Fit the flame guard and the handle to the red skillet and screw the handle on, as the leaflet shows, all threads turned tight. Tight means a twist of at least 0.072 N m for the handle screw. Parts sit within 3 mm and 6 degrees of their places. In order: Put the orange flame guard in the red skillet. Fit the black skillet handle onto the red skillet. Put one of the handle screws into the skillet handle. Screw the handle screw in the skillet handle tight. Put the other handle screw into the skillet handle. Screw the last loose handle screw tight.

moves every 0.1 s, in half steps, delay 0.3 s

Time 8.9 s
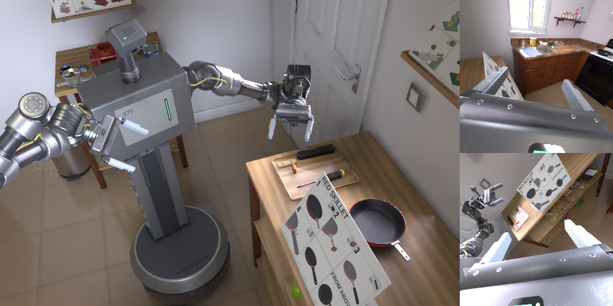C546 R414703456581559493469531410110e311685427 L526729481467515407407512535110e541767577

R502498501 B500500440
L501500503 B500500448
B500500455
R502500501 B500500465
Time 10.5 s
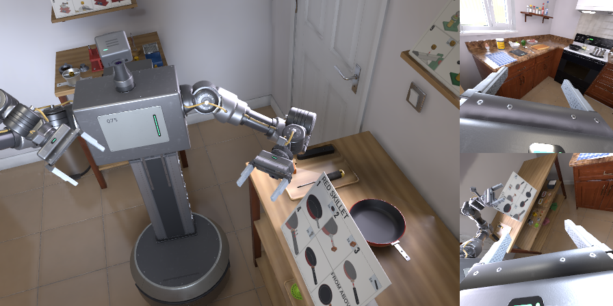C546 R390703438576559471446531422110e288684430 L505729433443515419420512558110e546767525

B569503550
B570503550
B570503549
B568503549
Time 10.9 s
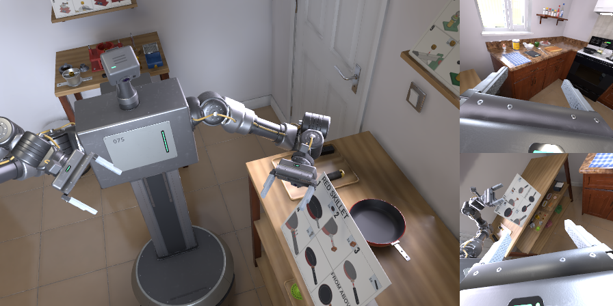C546 R410703412579559482457531415110e312684390 L525729423455515412413512547110e553767520

B564503545
B560503542
B553502537
B547502532
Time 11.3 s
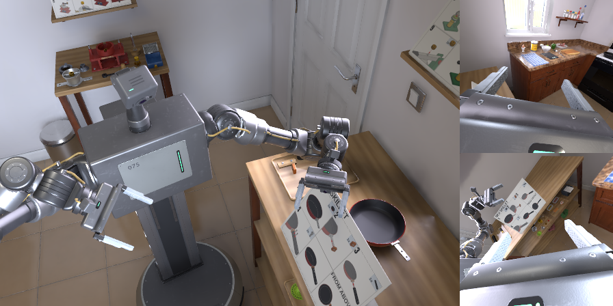C546 R437703387581559493469532410110e342684351 L549730414468516407407512534110e562767515

B539501527
B529501520
L496496504 B519501513
R492498506 B510501507
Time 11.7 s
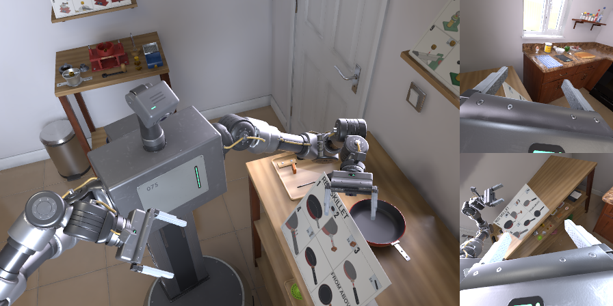C546 R460703371581559502480532407110e366684327 L568730410479516404403511523110e569767512

L494496503 B503501504
R494498503 B499501506
B499501512
L501500501 B500501519
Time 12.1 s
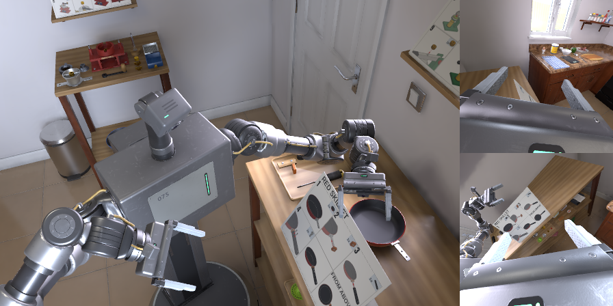C546 R467703366581559505483532407110e373685321 L574730409482515403403511520110e571767511

B500501524
R504500502 L503502503 B500501528
B500501532
B500501538
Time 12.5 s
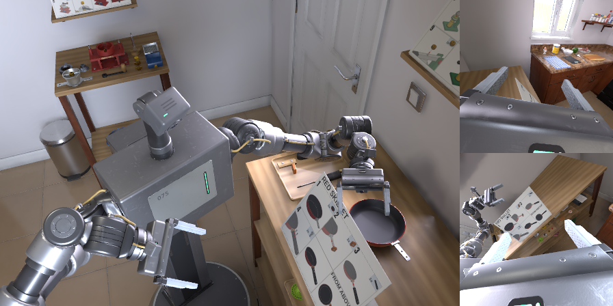C546 R470703368581559508486531406110e379685318 L575729415486515402402512516110e568767518

B500501543
B500501547
R503500500 L503500500 B499501551
B499501556
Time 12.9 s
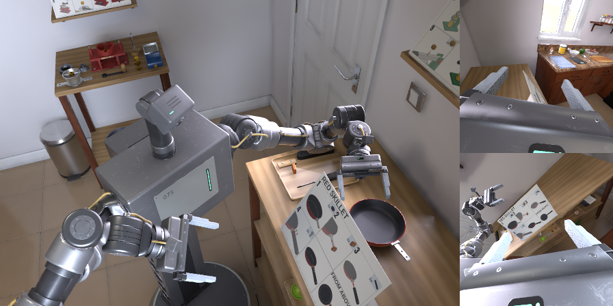C546 R479703373579559516496531405110e396684314 L579729430496515401401512506110e561767533

B500501561
B500501564
L501500502 B499501567
B499501570
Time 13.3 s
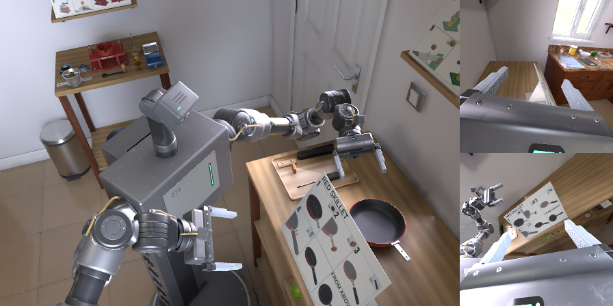C546 R492703382576559528511531406110e420684310 L582729454511515402401512491110e548767553

B500501574
B500501577
R500500502 B499501579
B499501581
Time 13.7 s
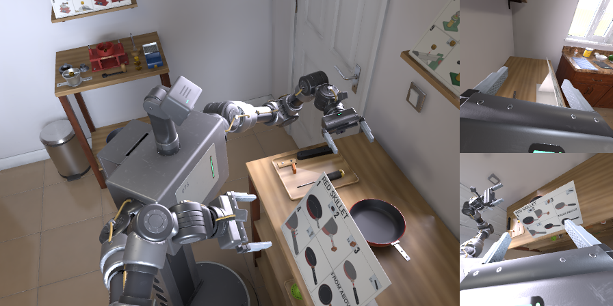C546 R507703396568559543530531410110e452684311 L580729485531515406405512471110e526767575

B499501584
B499501585
B499501587
R500500500 L498500500 B499501588
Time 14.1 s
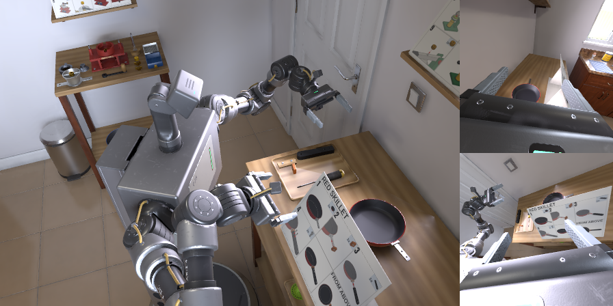C546 R520703416556559558550532420110e487684321 L570729520552515416415512449110e496767595

B499501588
B499501588
B499501589
B499501588
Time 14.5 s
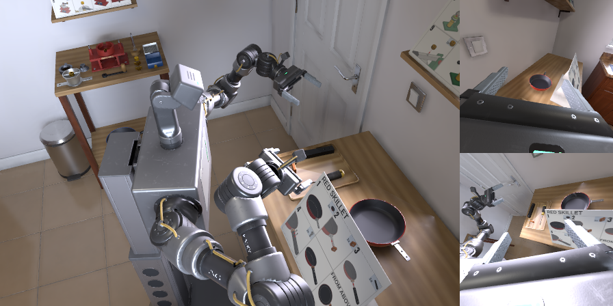C546 R529703441539559571569531435110e521684340 L550729553572515432431512429110e459767607

B499501587
B499502585
B499502584
B498502582
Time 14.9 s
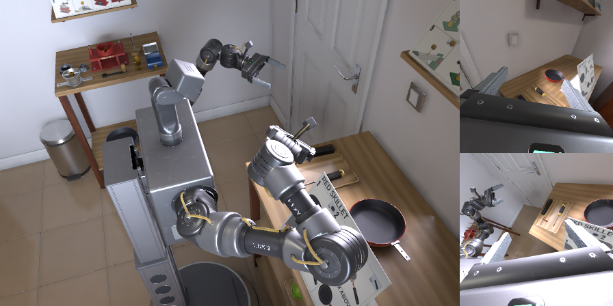C546 R531703467520559578584531455110e549684368 L522729581587515453451512413110e420767610

B498502581
B499502579
B499502575
B499502572
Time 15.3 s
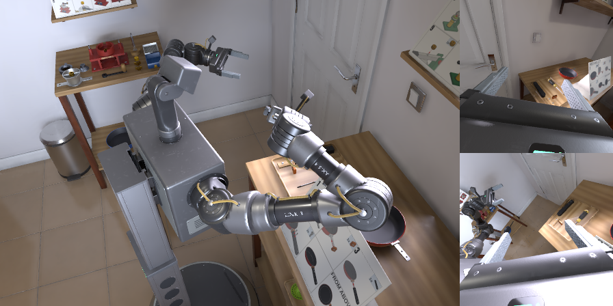C546 R526703491500559581592532477110e569684399 L490729600596515476474512404110e384767602

B499502569
B500502565
B500502561
B499502556
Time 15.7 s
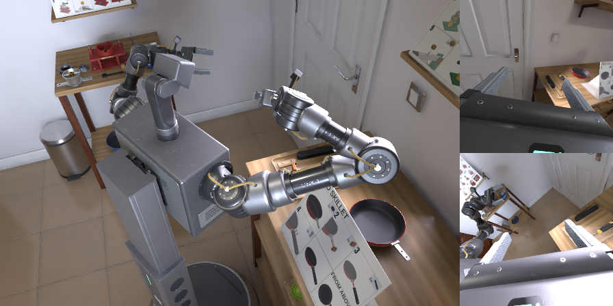C546 R517703512482559579595531498110e578684431 L457729610599515498496512401110e354767589

R502500499 L503500501 B499502552
B499502550
B500502545
B500502540
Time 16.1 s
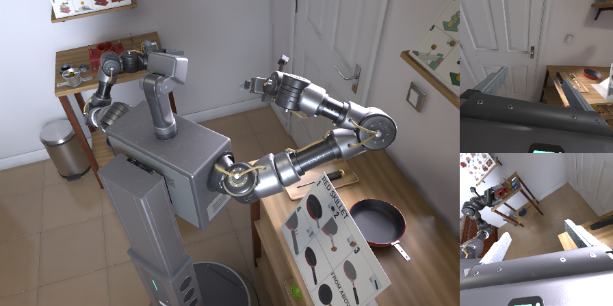C546 R507703526468559574594531515110e581684456 L430730612598515515514512402110e333767574

B500502534
R502500499 L502500499 B499502528
B499502524
B499502519
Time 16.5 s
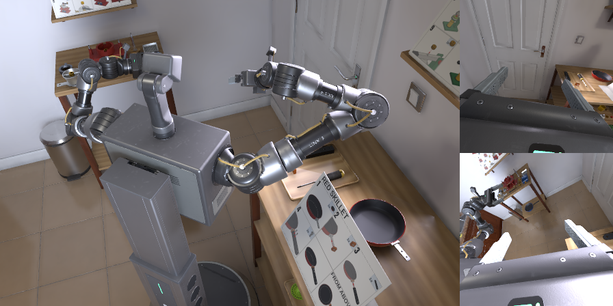C546 R497703535459559570591531527110e581684475 L411729611595515528526512404110e320767561

B500502514
R502500500 L502500501 B500502508
R502500500
hold
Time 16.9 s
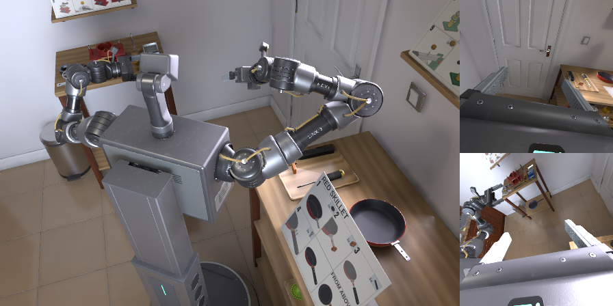C546 R492703539454559567589531533110e580685484 L401729609593515534533512406110e315767555

hold
hold
hold
hold
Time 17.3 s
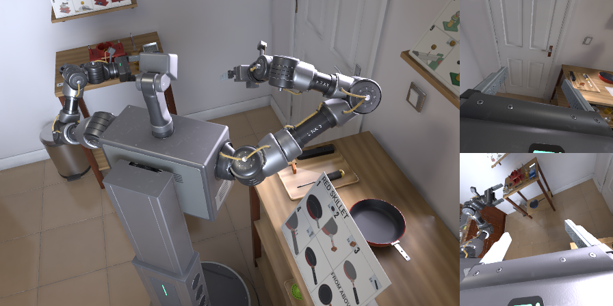C546 R492703540454559566589531534110e580685484 L400729609592515535534512407110e314767554

hold
hold
R514516509500496492496e504504493 B500500500
R527534520500492484491e509508486
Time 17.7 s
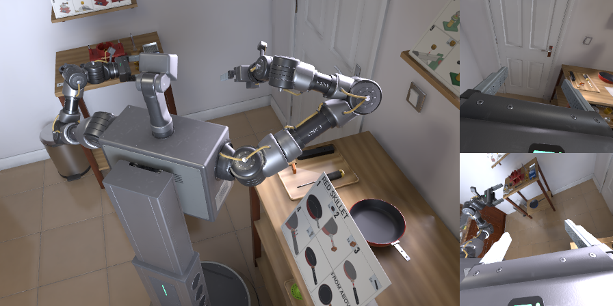C546 R492703540454559566589531534110e580685484 L400729609592515535534512407110e314767554

R540552532500488475500e510510481
R549562536501486471494e505514488
R552566531500486467500e506516499
R551568525498484466494e504510499
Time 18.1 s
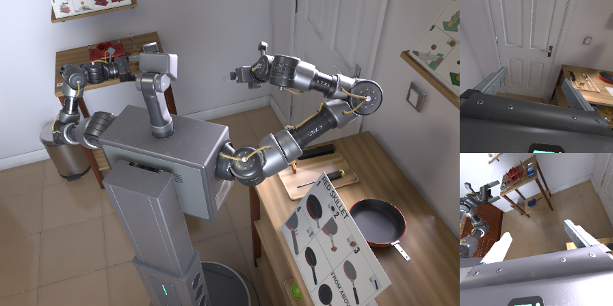C546 R495707543456562565589524537101e581686482 L400729609592515535534512407110e315767555

R545568518496484466500e501508504
R542568513496482466494e499504504
R539568507494482466500e496490501
R537568499494482465495e495486503
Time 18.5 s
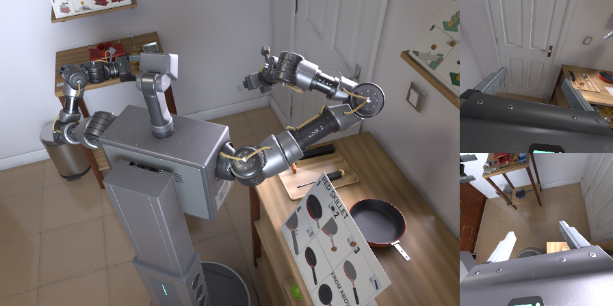C546 R506721549465572560588504547089e583689482 L400729609592515535534512407110e314767555

R536566496492482467500e491484506
R534566494490482467494e491486512
R531564493490480467500e487482515
R529564491488480468494e487484522
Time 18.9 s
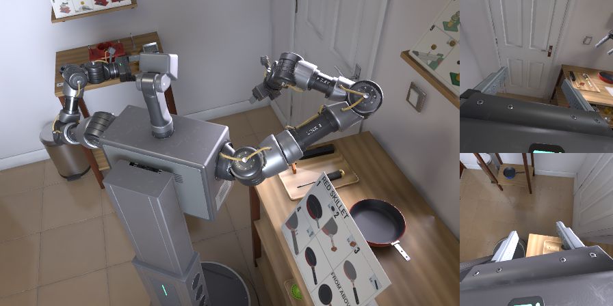C546 R514735551476581553579485559078e582687482 L400729609592515535534512407110e314767554

R528564489489480470500e485482522
R530566487487480470495e484488528
R529564485487478470500e483492531
R527566483485478471497e480490536
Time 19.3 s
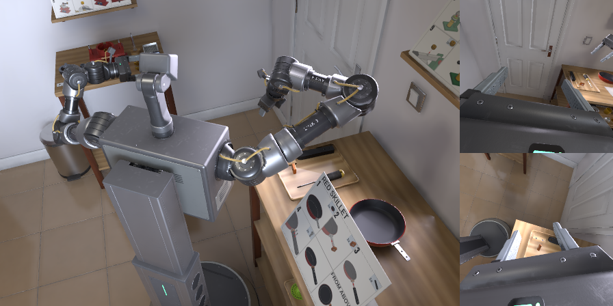C546 R520749549488589544565473571066e579684486 L400729609592515535534512407110e314767554

R526566479483478473500e478490536
R526566478481478474500e474488539
R525566476482478476500e477500542
R525566474482476476500e480514546
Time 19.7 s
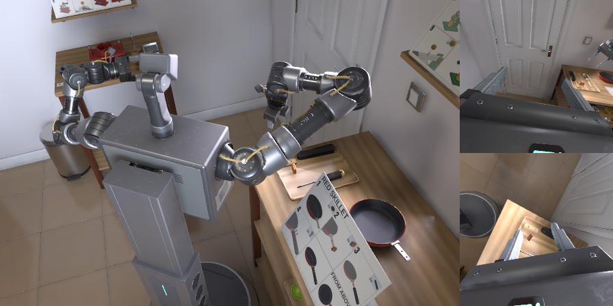C546 R526762546501594535547469582058e575682493 L400729609592515535534512407110e314767554

R525566474480476478500e480520548
R527568473480476478500e473516550
R529568477480476478500e475520549
R531568482478474478500e480534548
